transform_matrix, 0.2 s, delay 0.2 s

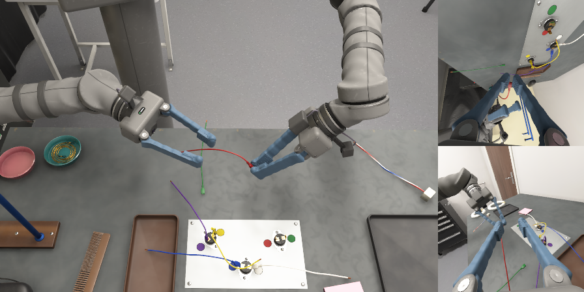R 536 59 177, 71 69 -16, 69 -72 -8, 36. L 579 170 119, -5 -70 -71, 88 -37 30, 7. Camera 950 -39 805, -54 17 -82, 30 95 0
right matrix: 0.172 0.687 0.706 0.536 0.053 -0.722 0.690 0.059 0.984 -0.081 -0.161 0.177; gripper: 0.036
left matrix: 0.473 0.879 -0.055 0.579 0.609 -0.371 -0.701 0.170 -0.637 0.299 -0.711 0.119; gripper: 0.007

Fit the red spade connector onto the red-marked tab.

right matrix: 0.172 0.685 0.707 0.555 0.054 -0.724 0.688 0.133 0.984 -0.080 -0.162 0.167
left matrix: 0.311 0.950 0.002 0.587 0.511 -0.165 -0.844 0.177 -0.801 0.264 -0.537 0.134; gripper: 0.000
